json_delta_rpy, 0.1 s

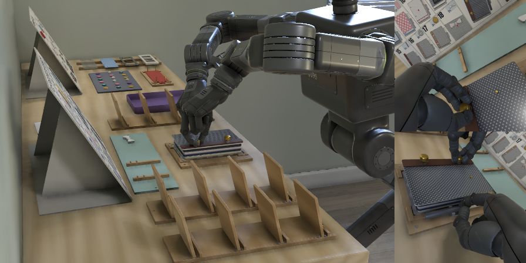R 380 -130 17, -21 24 -95, 69 72 3, 0, tips 32 78 94, 29 110 121, 5 40 64, -10 37 59, -22 38 55. L 450 33 50, 0 0 -100, -99 -12 0, 6, tips 17 -36 124, 24 -58 126, 6 -56 125, -10 -40 61, -21 -40 56. Base. Camera 826 1295 531, -27 -90 -33, -96 29 0

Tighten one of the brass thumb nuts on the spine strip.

{"left": {"position": {"x": -0.7, "y": -0.1, "z": 0.1}, "rotation": {"roll": 0.1, "pitch": 0.0, "yaw": -5.2}, "grip": 0.00}}
